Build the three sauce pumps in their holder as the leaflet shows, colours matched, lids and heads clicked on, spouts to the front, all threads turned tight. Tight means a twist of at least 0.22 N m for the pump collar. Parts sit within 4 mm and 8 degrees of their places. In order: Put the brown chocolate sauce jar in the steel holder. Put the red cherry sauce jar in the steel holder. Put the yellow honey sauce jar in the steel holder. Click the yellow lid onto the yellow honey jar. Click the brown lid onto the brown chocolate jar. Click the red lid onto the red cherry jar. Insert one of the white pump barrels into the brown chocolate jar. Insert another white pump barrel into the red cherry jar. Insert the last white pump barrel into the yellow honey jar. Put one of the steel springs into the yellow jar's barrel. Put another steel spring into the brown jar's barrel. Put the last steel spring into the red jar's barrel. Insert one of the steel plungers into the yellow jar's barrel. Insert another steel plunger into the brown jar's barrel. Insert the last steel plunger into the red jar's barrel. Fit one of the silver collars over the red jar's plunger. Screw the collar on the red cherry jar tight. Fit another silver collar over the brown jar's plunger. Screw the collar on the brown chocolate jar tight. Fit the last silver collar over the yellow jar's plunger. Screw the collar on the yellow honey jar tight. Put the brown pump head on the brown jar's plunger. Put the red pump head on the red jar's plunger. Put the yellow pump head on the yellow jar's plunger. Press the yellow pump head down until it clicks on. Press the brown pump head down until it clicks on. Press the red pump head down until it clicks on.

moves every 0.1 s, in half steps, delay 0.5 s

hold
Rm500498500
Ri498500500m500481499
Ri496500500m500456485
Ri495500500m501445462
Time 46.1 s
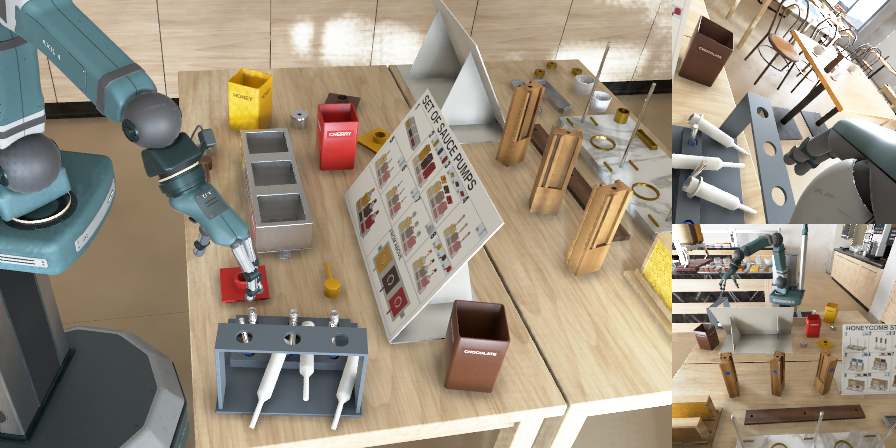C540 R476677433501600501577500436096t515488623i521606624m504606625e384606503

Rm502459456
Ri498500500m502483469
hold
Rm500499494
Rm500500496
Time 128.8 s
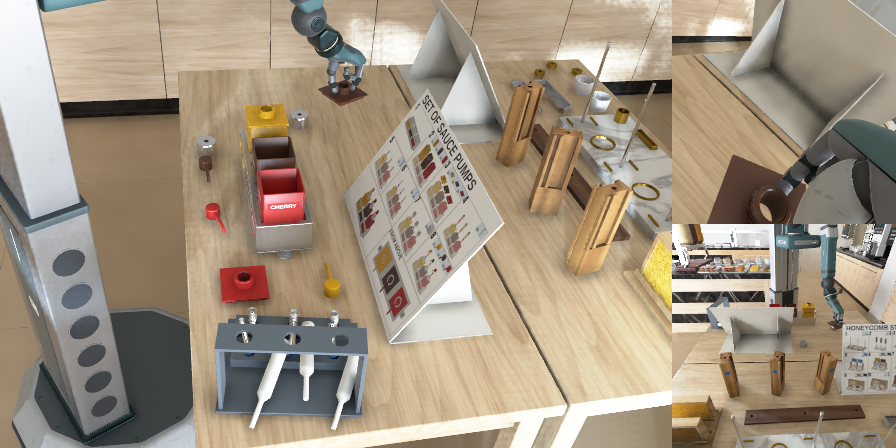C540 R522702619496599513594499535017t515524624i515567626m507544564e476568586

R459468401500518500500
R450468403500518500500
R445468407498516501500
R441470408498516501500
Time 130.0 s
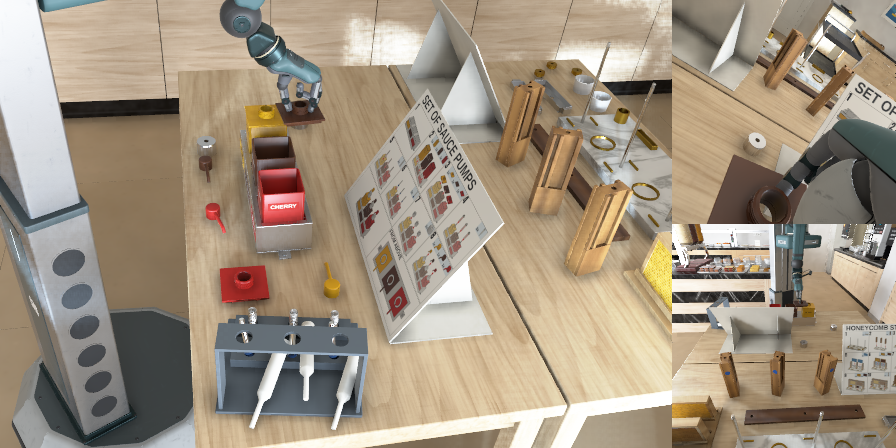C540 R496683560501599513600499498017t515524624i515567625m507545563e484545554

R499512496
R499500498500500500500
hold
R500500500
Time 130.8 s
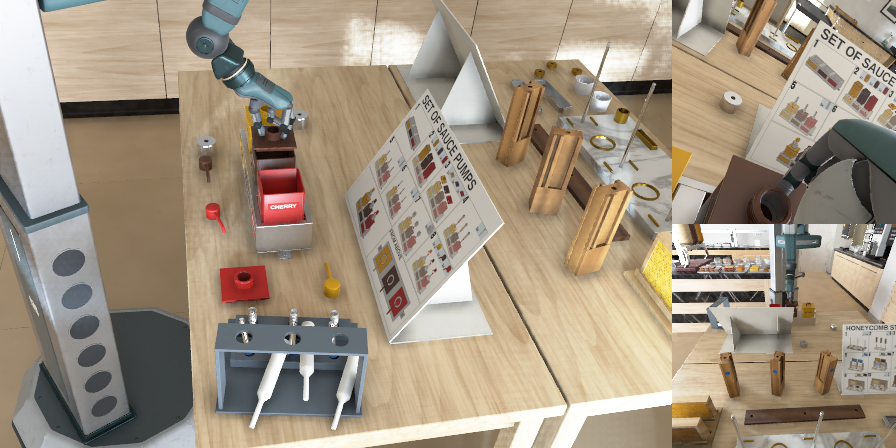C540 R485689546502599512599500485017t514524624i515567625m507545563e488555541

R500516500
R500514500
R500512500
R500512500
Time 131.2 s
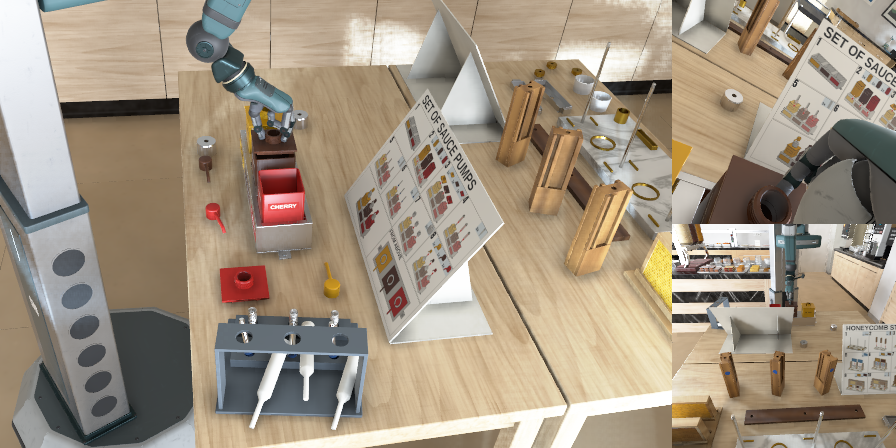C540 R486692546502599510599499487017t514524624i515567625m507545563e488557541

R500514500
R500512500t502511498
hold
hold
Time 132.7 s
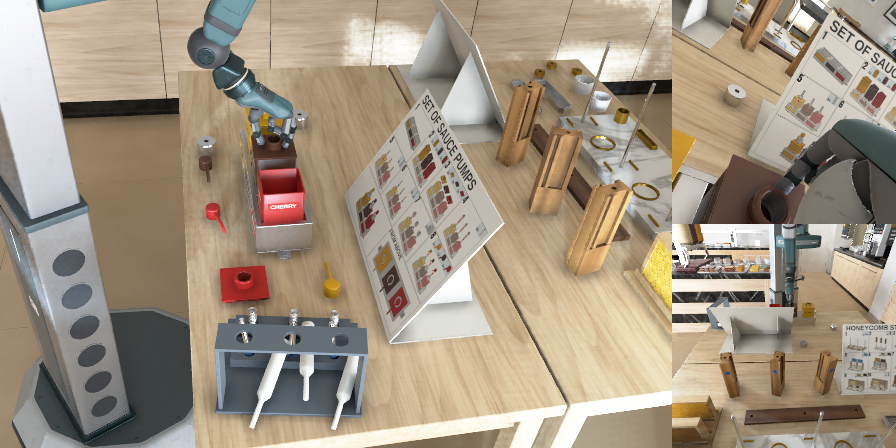C540 R486694546502599510599499487024t514519624i515572625m507545563e488560541

R497458463500512500500
R499468443500520500500
R498478436500522500500
R499488443500520500500
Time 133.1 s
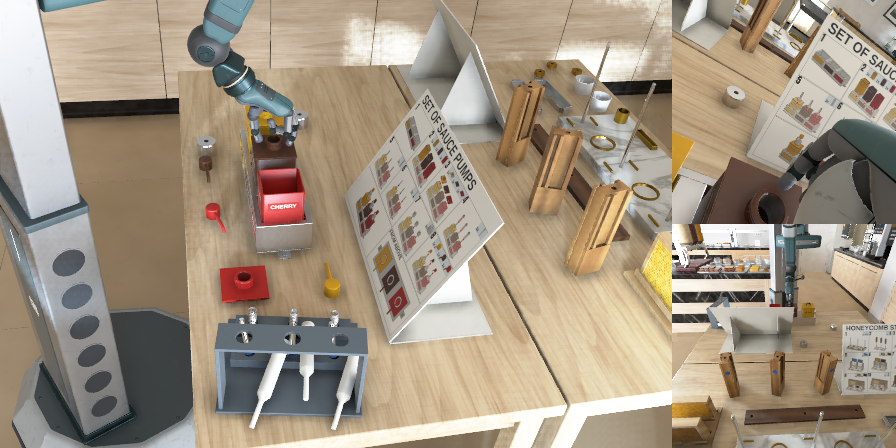C540 R486692546502599510599499487029t514516624i515578625m507543572e488558541

R499494459500514500500
R499498477
hold
R499500498
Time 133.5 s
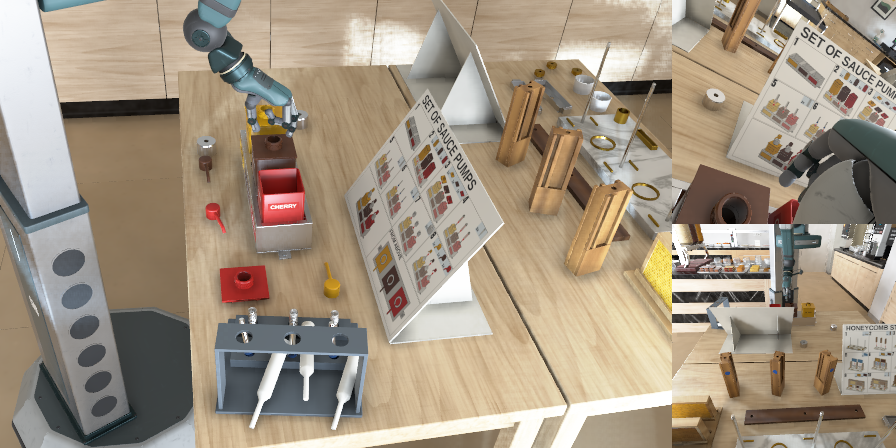C540 R485683537503599510597499477033t515514624i515580625m507543574e485548531

hold
B498500503
B490500513
B477499531
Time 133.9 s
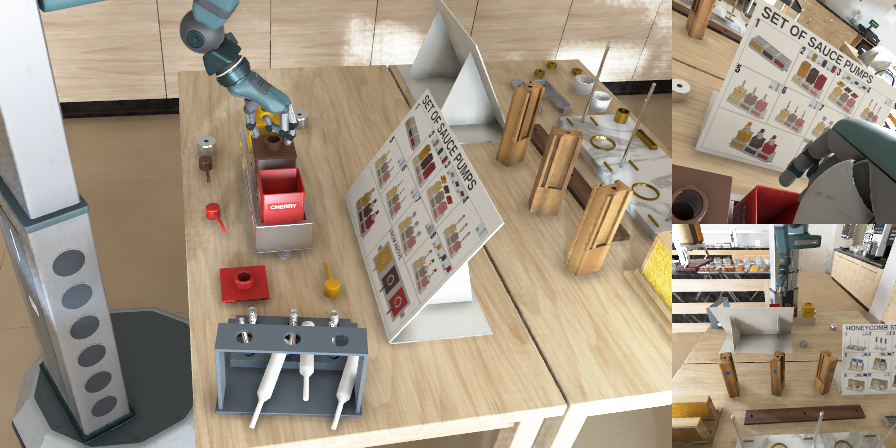C540 R485682531504599509595499469033t515514624i515580625m507543574e484547526

B464498553
R494498500 B454496571
B448495578
R500500500500498500500 B446495579
R502500499 B448495573
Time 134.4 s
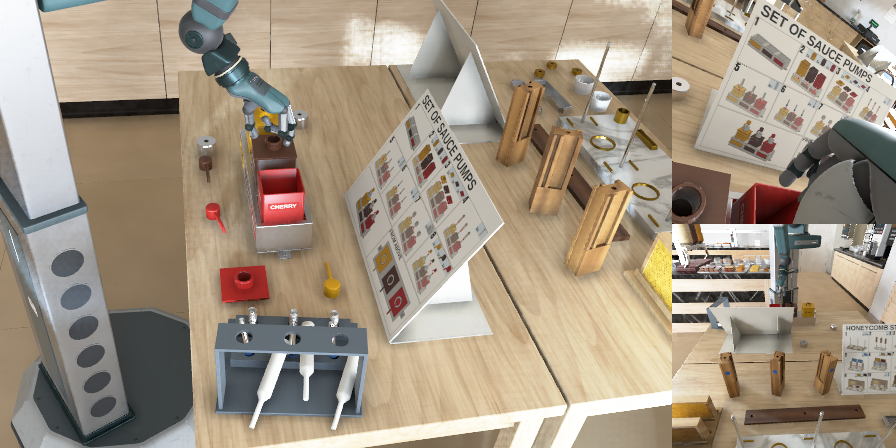C540 R484682530503600509595499469033t515514624i515580625m507543574e483547525

B455496563
R501500502500500500500 B466497548
B480497528
R504502502
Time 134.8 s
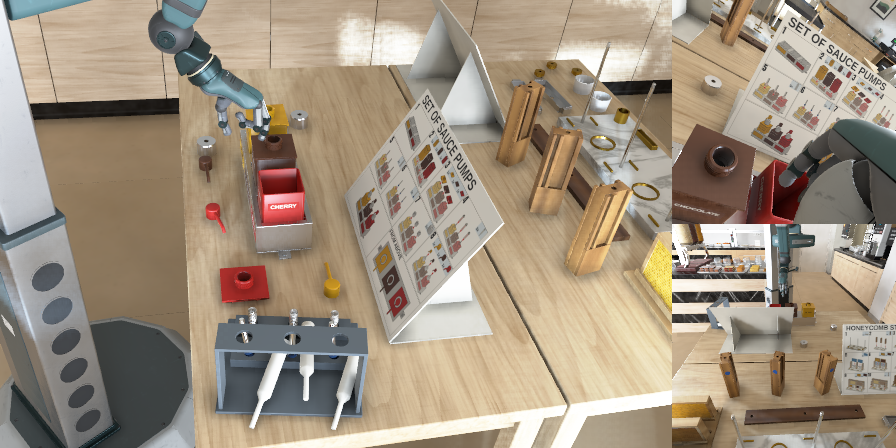C540 R470682533502599510599499485033t515514624i515580625m507543574e470547528

hold
hold
hold
hold
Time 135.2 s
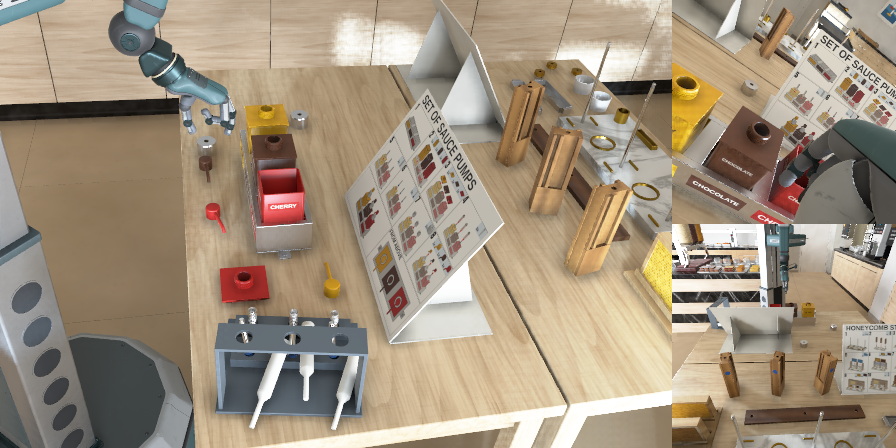C540 R454682534501600510600499503033t515514624i515580625m507543574e456547529

hold
hold
R509512479497502500500 B500500500
R519524455492506499500
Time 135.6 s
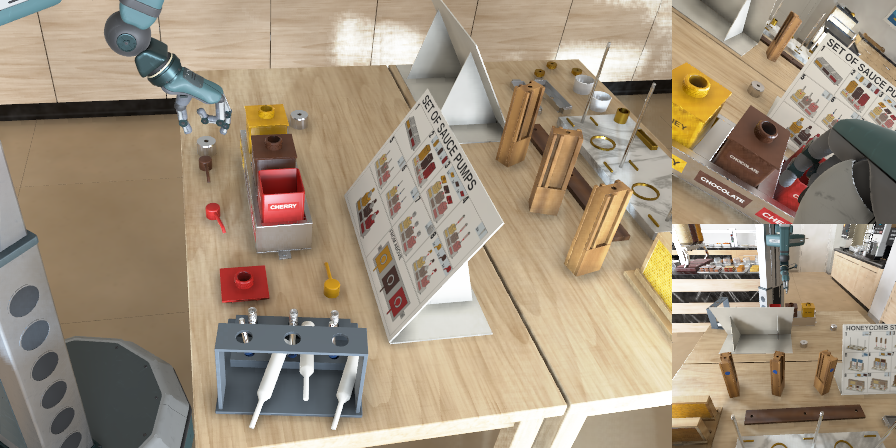C540 R453682534500600509600499505033t515514624i515580625m507543574e454547529

R530538430489508499500
R537546417486508499500
R539550410483508499500
R539550407483506499500
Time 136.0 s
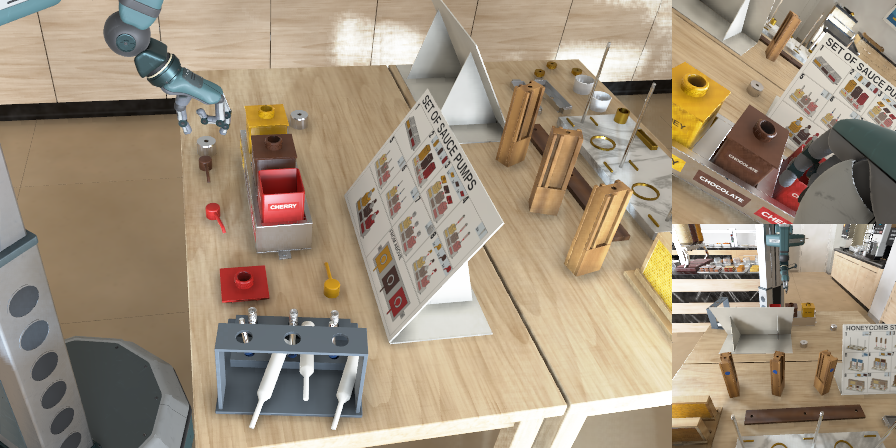C540 R453682534500600509600499504033t515514624i515580625m507543574e454547529

R538550405483506499500
R538552405483504501500
R539554407483502501500
R538556408483502501500
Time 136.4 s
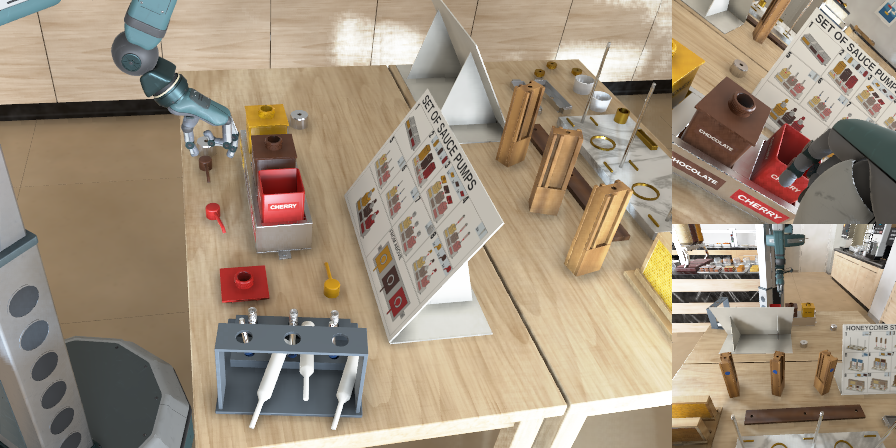C540 R459689521501600502600499500033t515514624i515580625m507543574e457553517

R536558412484500503500
R533560418486500502500
R525554437488500502500
R515544459493500501500
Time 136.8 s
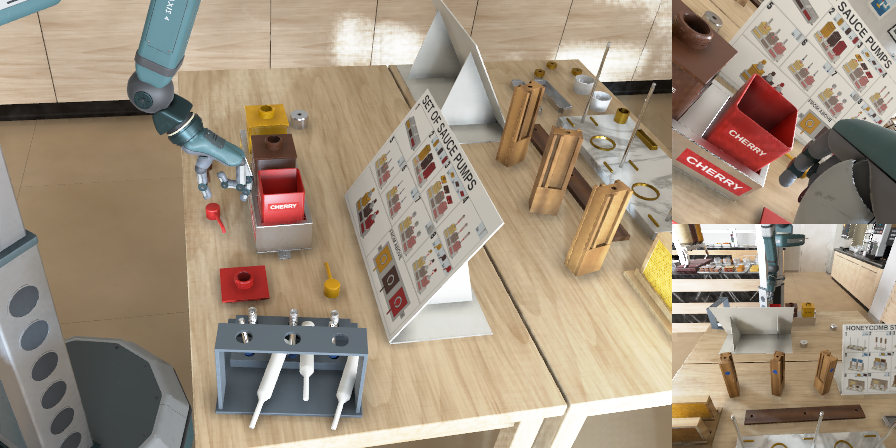C540 R467700502501600491600499496033t515514624i515580625m507543574e457562502

R506524479
R502508493
hold
R500500500
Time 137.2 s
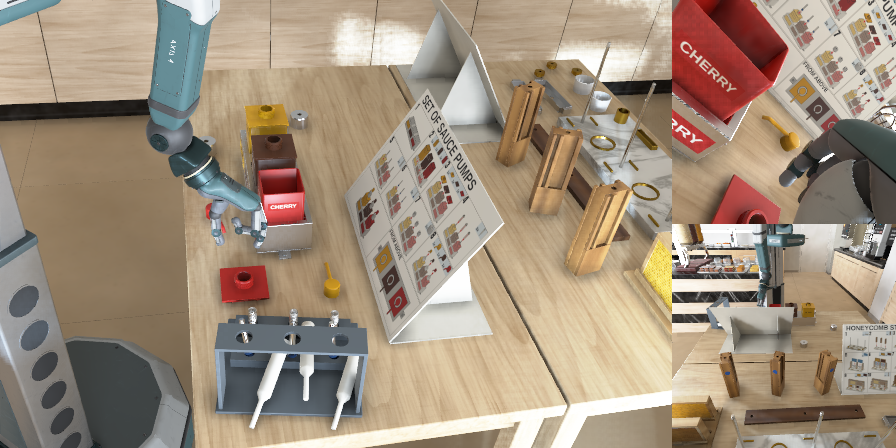C540 R475712484499598480600500496033t515514624i515580625m507543574e455572490

R500504500
R500518500
R500534500500498500500
R498538501
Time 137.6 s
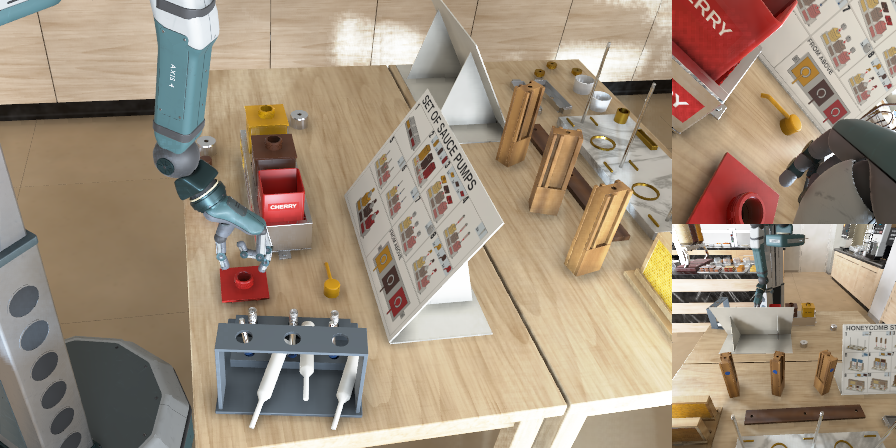C540 R477718479499597477600500496033t515514624i515580625m507543574e454578487

R500532500
R500518500500500500500
hold
hold
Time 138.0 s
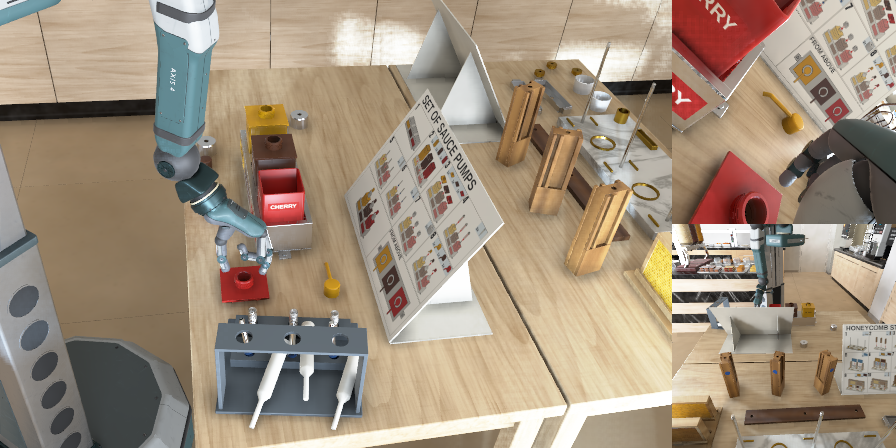C540 R477721479499597477600500496033t515514624i515580625m507543574e453580487

Rt500513500i500488500
hold
Rt500512500i500488500
Rt500499500i500499500
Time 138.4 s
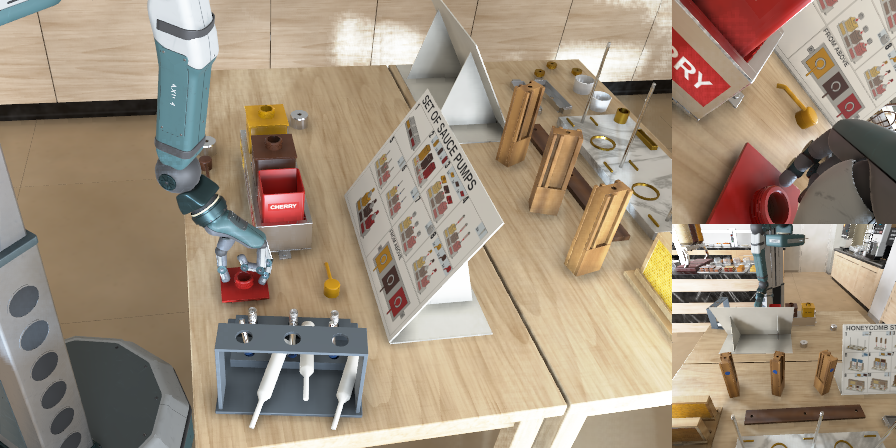C540 R477726479499597476600500496033t515514624i515580625m507543574e453586487

Rt500502499i500498499m500500499
Rt501507498i501494498m500500497
R500500500502504499500t501505499i501496499
R502500499507508499500t500503500i500498500m500500497
R500500497510514499500m500500497
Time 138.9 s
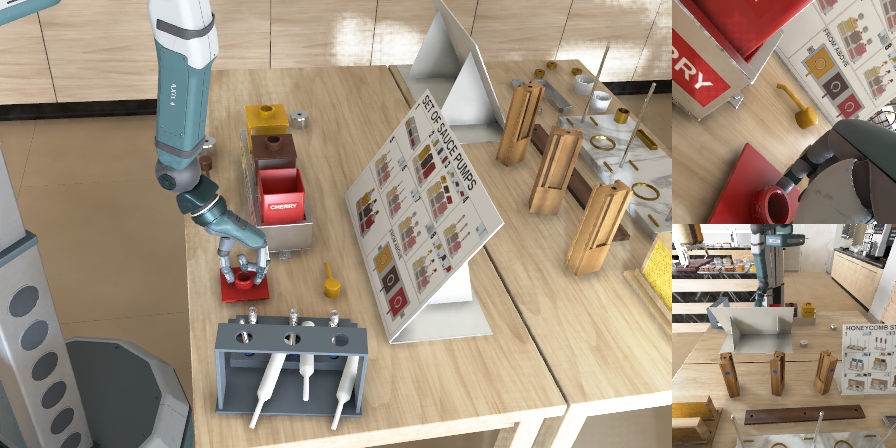C540 R477726479499597476600500496018t515524624i515570625m507543574e453586487

R500500497514520498500m500500497
R500500497516524497500t501504500i500497500m500500497
R500500497516524497500
R499500496516524497500
R499502496516524497500t502505499i501495499
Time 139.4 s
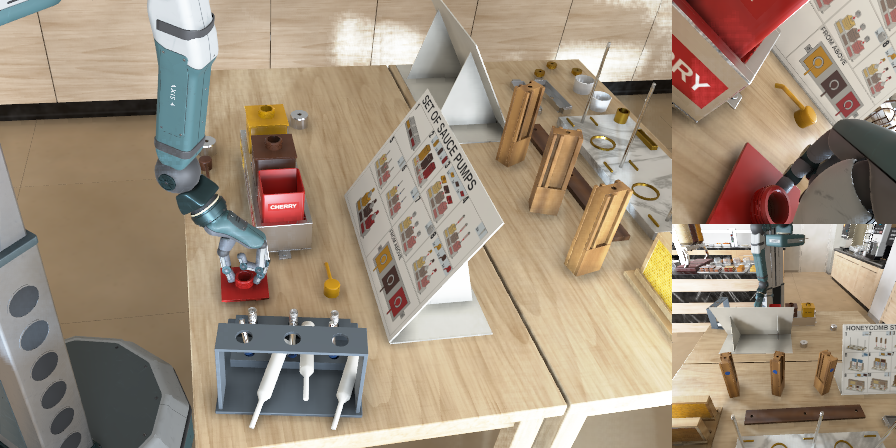C540 R477726479499598478600500494017t515524624i516570625m507543571e453586487

R499502496516524494500
R497502497516524494500i500494499
R497500497513522494500i500495499m500501500
R497500497512518495500t501506499i500494499m500501499
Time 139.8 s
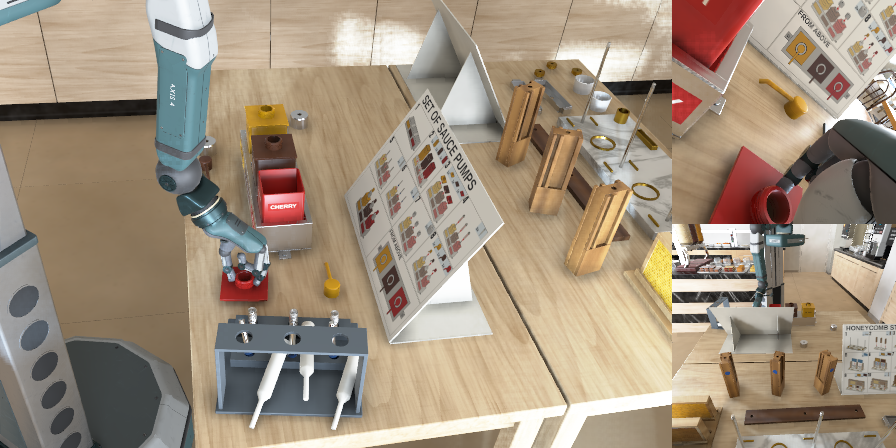C540 R477726479498599489598500479017t514524624i515570625m507543567e452585486

R499502498507512496500t500503500i500497500
Rt499500500i501500500m500499500
Rt500498500i501502500
hold
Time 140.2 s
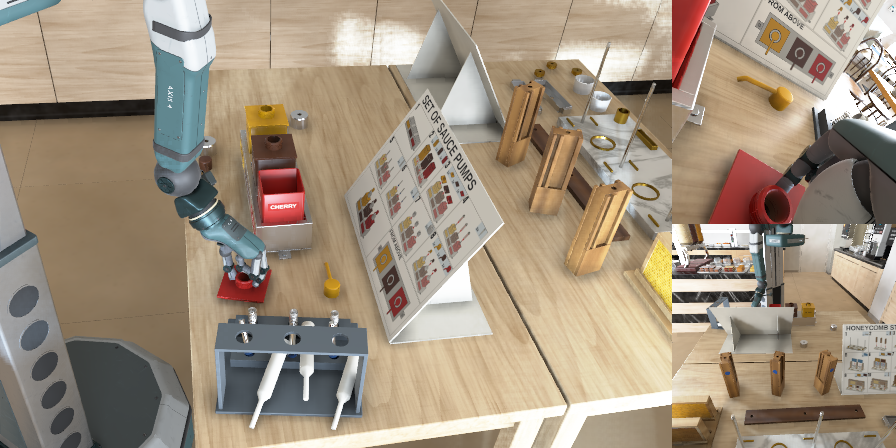C540 R477726479500600501593500462017t515524624i516570625m507543567e452585484

Ri500501500
R500500500
Rt500501500i499497500m500500508
hold
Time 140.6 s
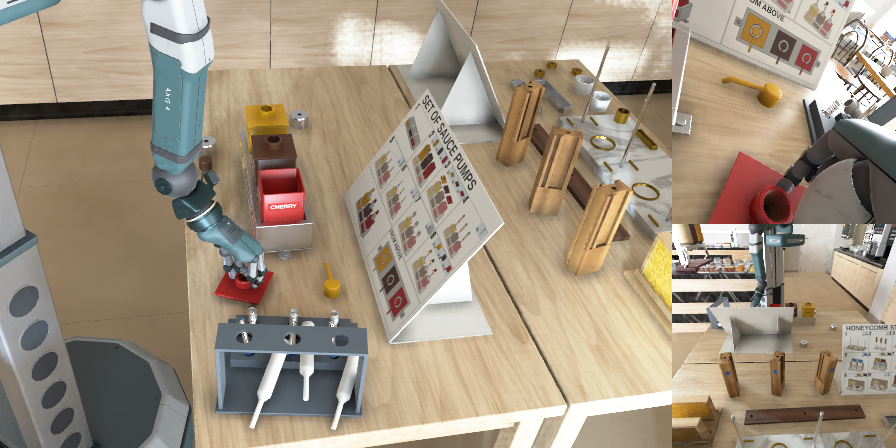C540 R477726478503600506589500454018t515524625i515570625m507544566e451586484

Ri499496500
Rt500504500i500498500m499501501
Rt501508499i501495499m500501498
Rt501512498i501491498m500500497
Rt501510498i501491498m500500497
Rt501511498i501489498m500500497
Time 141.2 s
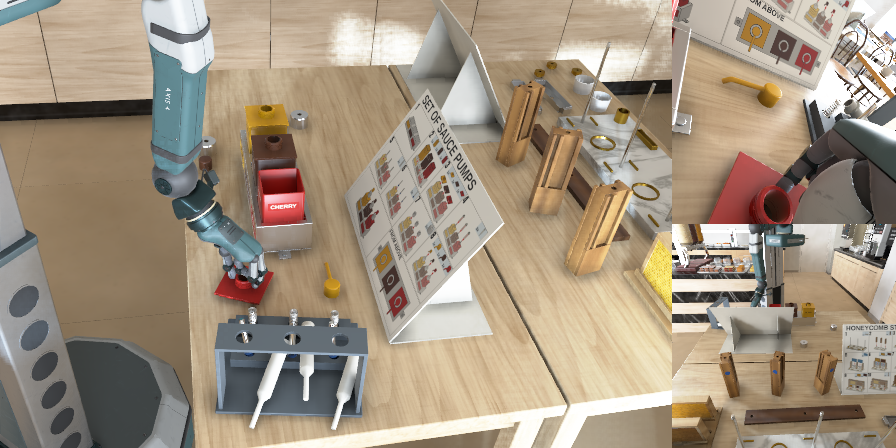C540 R477726478503600506589500454019t515523624i515570625m507543573e451586484

Rm500500497
Rm500500497
hold
R500494500t501512497m500500497
R500480500
R500458500m500500497
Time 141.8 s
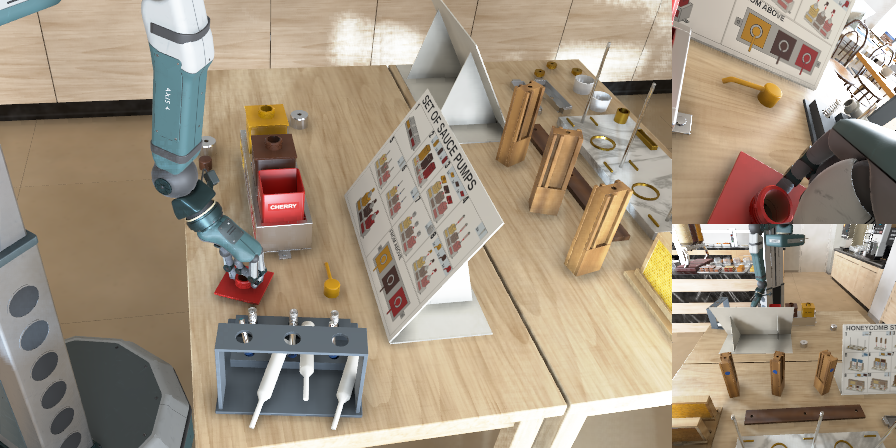C540 R477726478503600506589500454016t515525625i515569625m506544570e451586484

R501436502
R504416507500498500500
R506406516500496500500t501510497i502489497m500501498
R510402528500492500500
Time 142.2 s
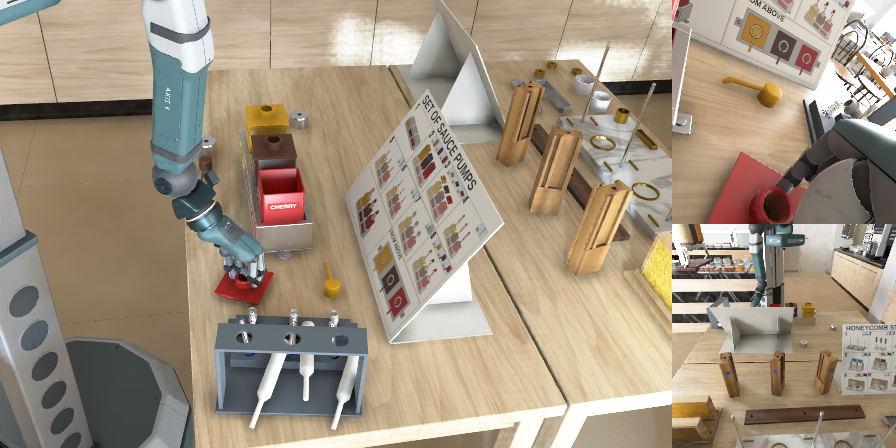C540 R477726479503600506589500454016t515525625i515569625m507544567e451585484

R516406541500488500500
R522418557501484502500
R528432573501480502500
R532448585500478500500
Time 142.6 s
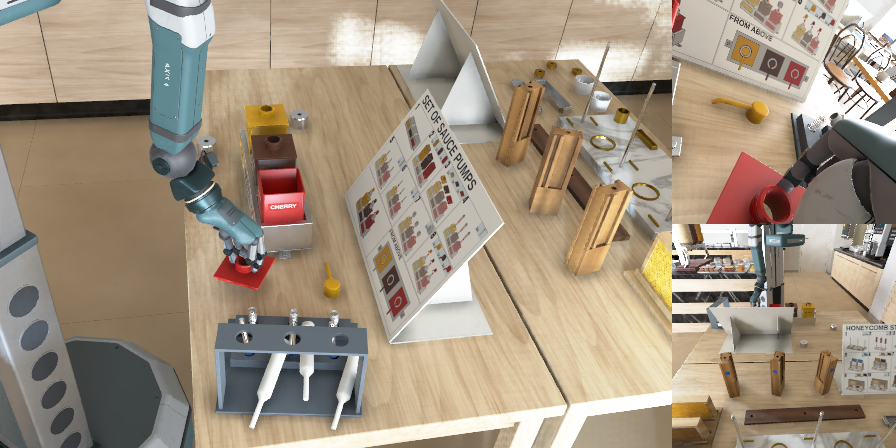C540 R477714479503600506589500455016t515526624i515569626m507544564e453573484

R535466594500476500500
R534480597501474502500
R537490597500476500500
R531502584500480500500
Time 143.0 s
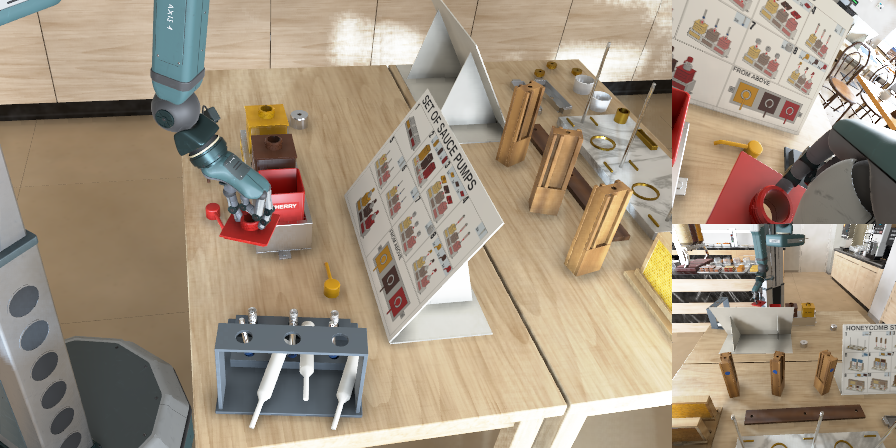C540 R480695487503600506592500462017t515525624i515569625m507545563e453554490

R522518560500486500500
R510520533500492500500
R503512516
hold
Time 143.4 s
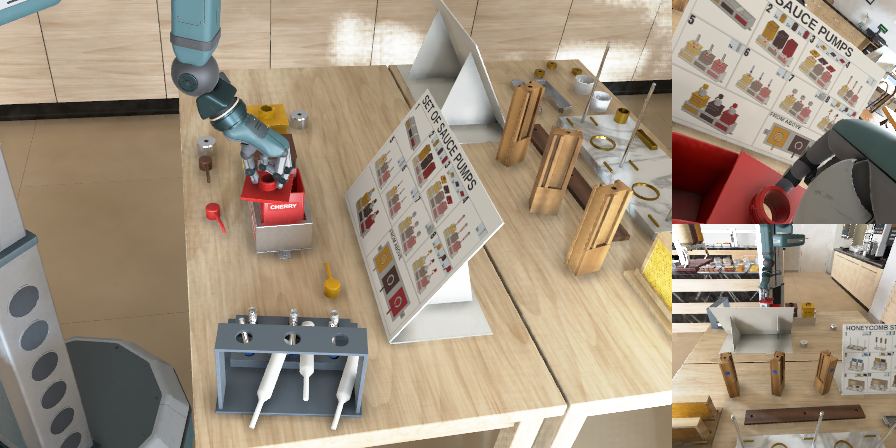C540 R487687504501600506597500478017t515525624i515569625m507545563e454546504

hold
hold
hold
R500502500497496500500
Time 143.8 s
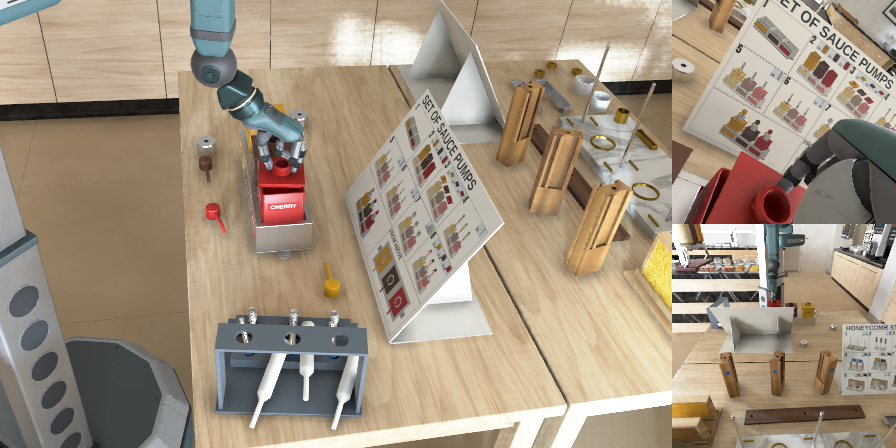C540 R491689517500600506599501489017t515525624i515569625m507545563e456549513

R500506500494492500500
R500506503494492500500
R500506503494492500500
R500508503494490500500
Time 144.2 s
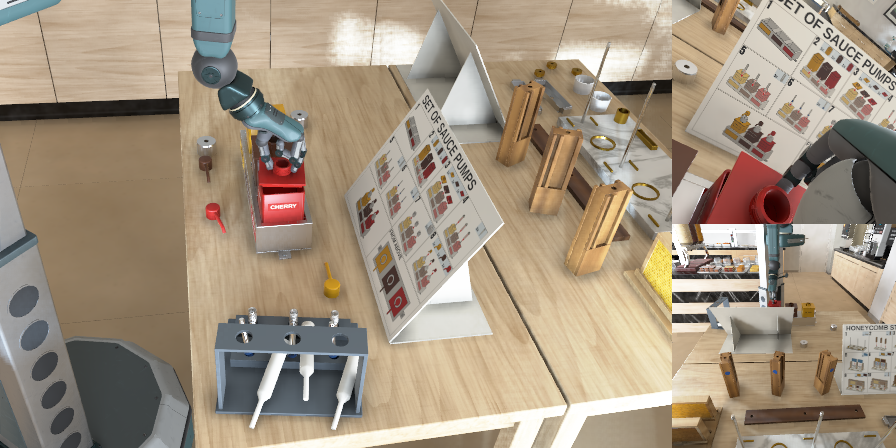C540 R491689517500600507599500489017t515525624i515569625m507545563e456549513

R498510501494492500500
R500512500496494498500
R500514500
R500516500
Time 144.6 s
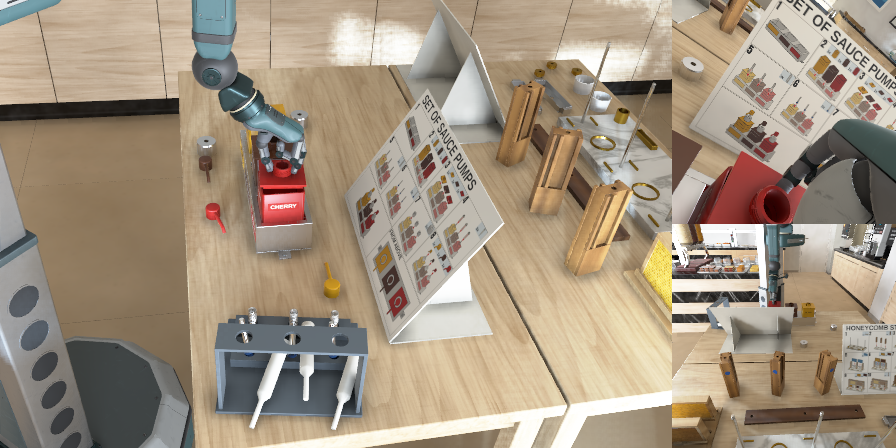C540 R491690518500600504600500494017t515525624i515569625m507545563e456550514

R500516500
R500514500
R498514501
hold
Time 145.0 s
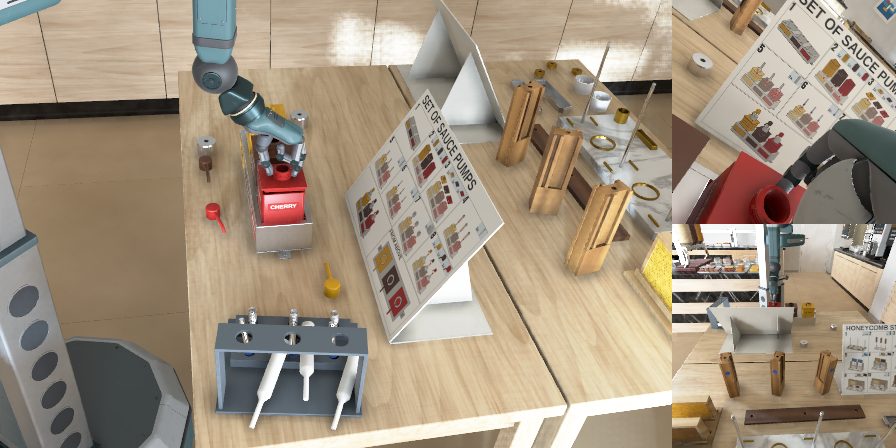C540 R491693518501600500600499499017t515525624i516569625m507545563e457552514

R500512500
hold
hold
R499506498t501506499i501495499
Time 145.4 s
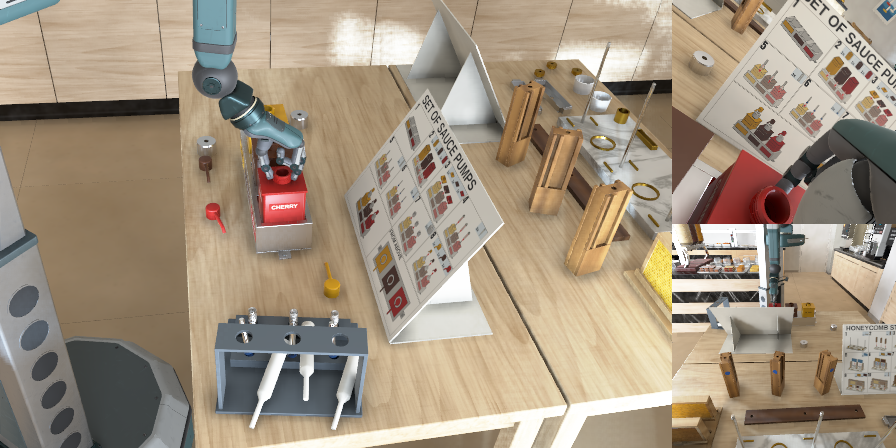C540 R491695518501600500600499499017t515525624i515568625m507545563e457554514

R499500498t500501500i500500501
R498498501t500498500i500502500
R498498501500500500500t500496500i500504500
Rt500493500i500507499m500499503
Ri500506500m500499507
Rm500499508
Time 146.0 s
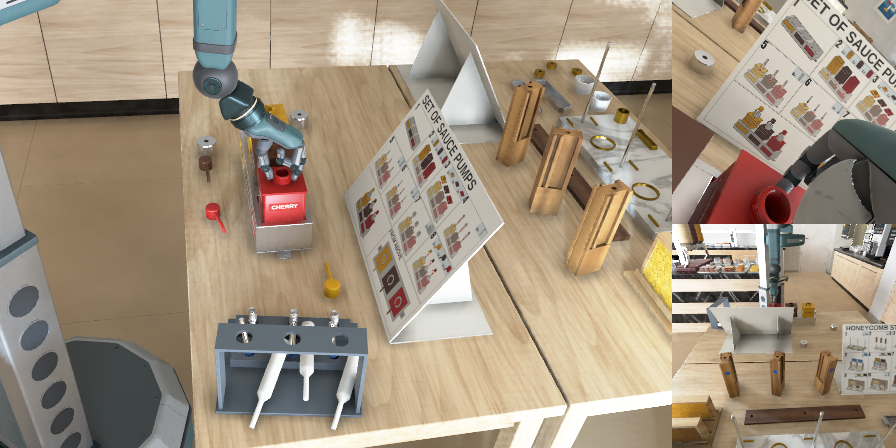C540 R491695518501600500600499499017t515524624i515569625m507545563e457554514

R499494498m500500506
R499476498m500500505
R501462492500502500500t501506500i500495500
R502458475500506500500t501505500
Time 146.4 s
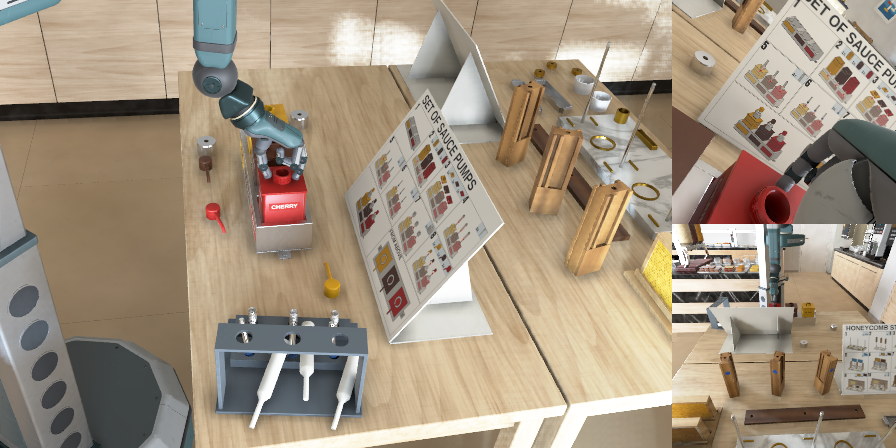C540 R491694518501600500600499499025t515519624i515574625m507544564e457554514

R499462459500510500500
R498464454500512500500t500503500i500496500
R499470462500510500500t500503500
R499484477t500499500i499500500
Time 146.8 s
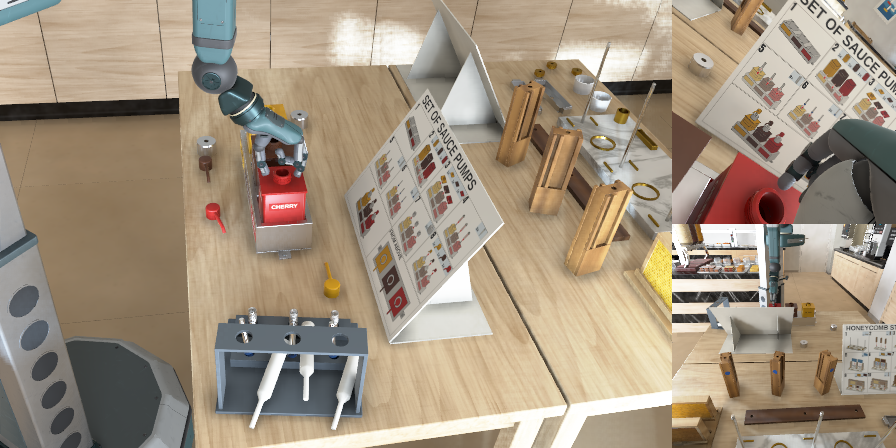C540 R491691518501600500600499499028t515516624i515577625m507543573e457552514

Rt500503500i500496500
Rt500499500i500499500
Rt500504499i501495499
Rt500501500i500501500 B500500497
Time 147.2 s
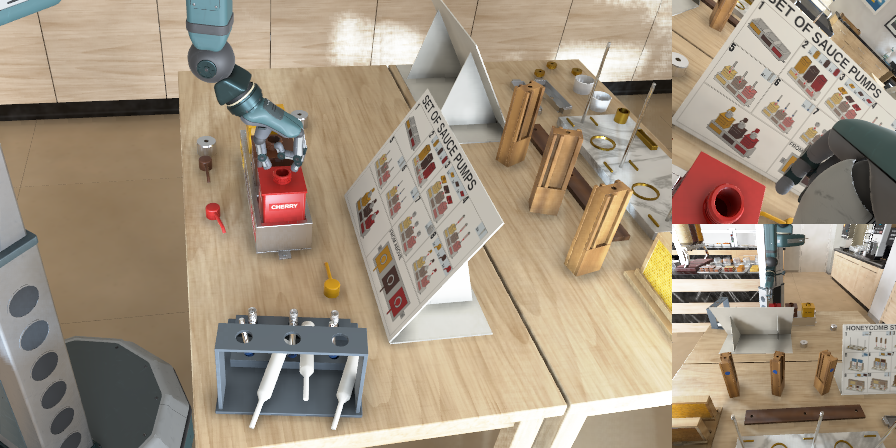C540 R491684510501600500600499492020t515522624i515571625m507543574e454544510

B500500485
B500500467
R502500499 B500500450
R500500497 B500500439
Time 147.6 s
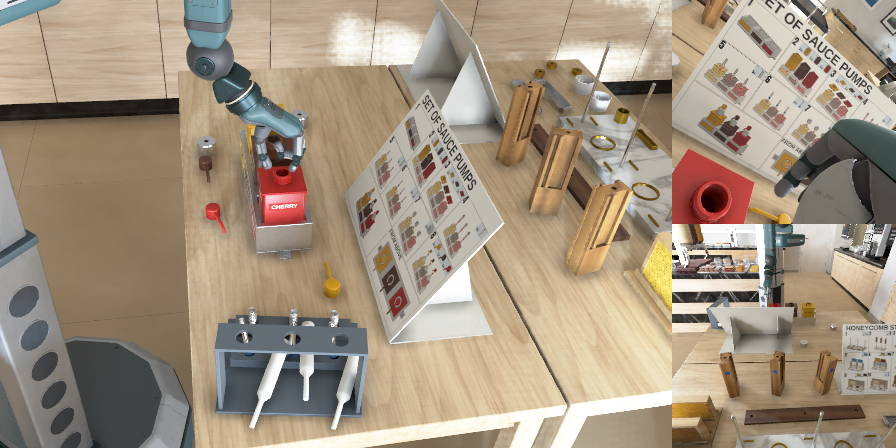C540 R491682508501600500600499491018t515523624i515568625m507543574e454542508

B500500437
B500500442
B500500456
B500500474
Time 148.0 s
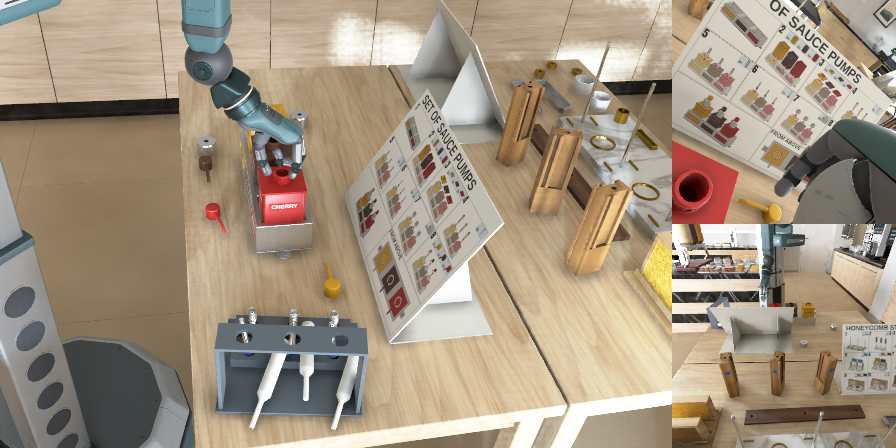C540 R491682501501600500599499485017t515524624i515569625m507543574e454542504

R501500502
R500500503
hold
hold
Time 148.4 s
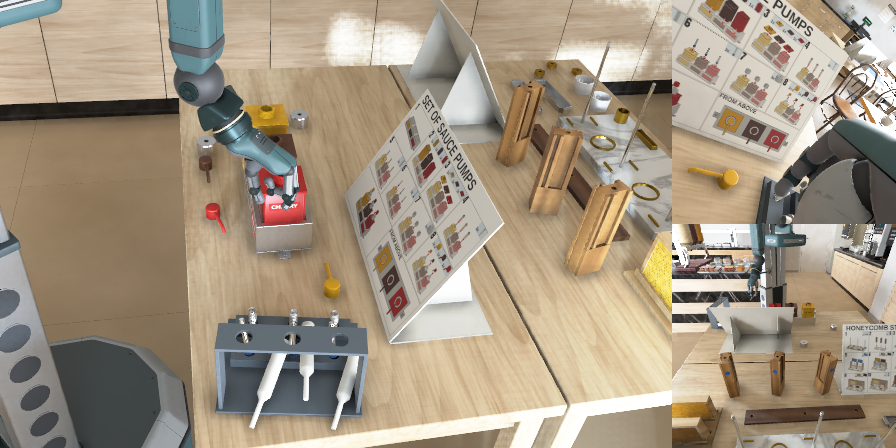C540 R489682479501600500595499468017t515524624i515569625m507543574e453542489

hold
R510512487494496500500
R519526473488490502500
R528540458481484503500
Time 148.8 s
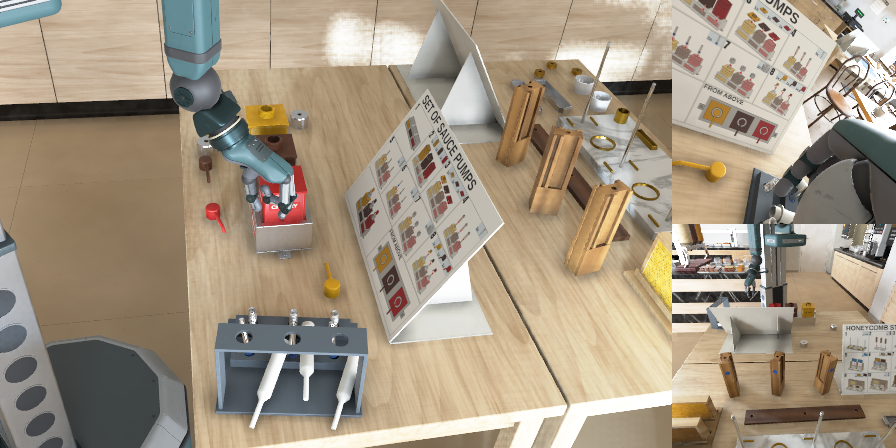C540 R488682476501600500594499466017t515524624i515569625m507543574e452542485

R533548449479480502500
R536552443476478502500
R538554442474476503500
R538558442474476503500
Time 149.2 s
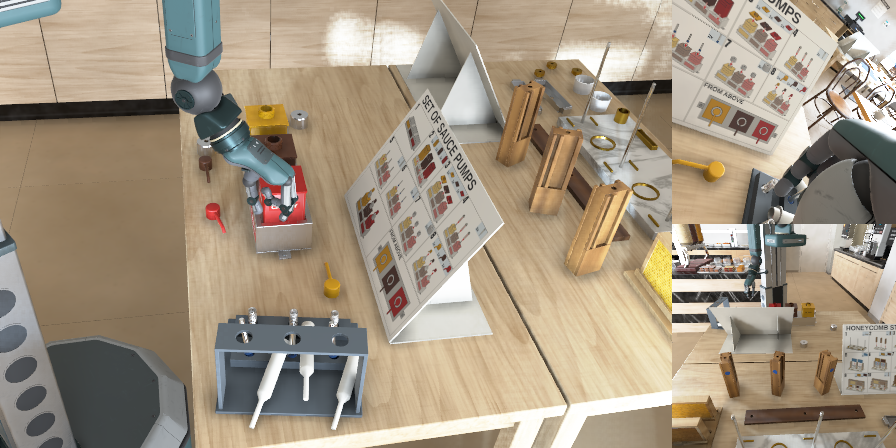C540 R490684474501600497595498468017t515524624i515569625m507543574e452543485

R538560442474476503500
R535562445475478505500
R531564450477480504500
R524556464483486501500
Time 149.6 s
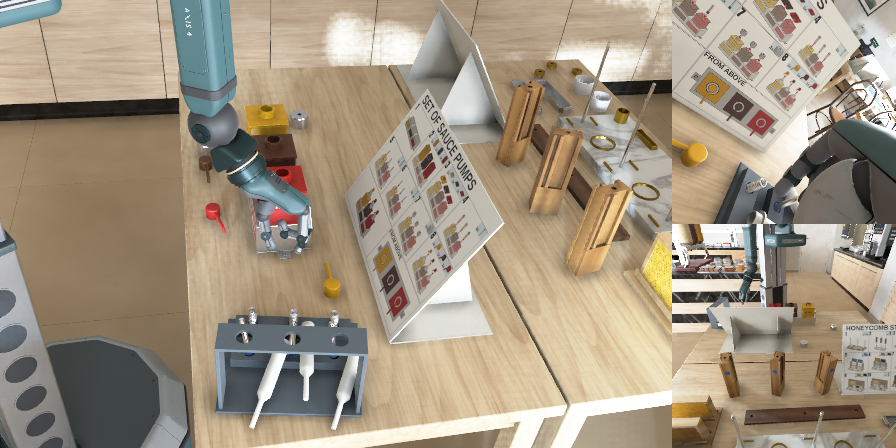C540 R497694463500598482598497482017t515524624i515569625m507543574e454554481

R515544477488490502500
R507524489
hold
hold
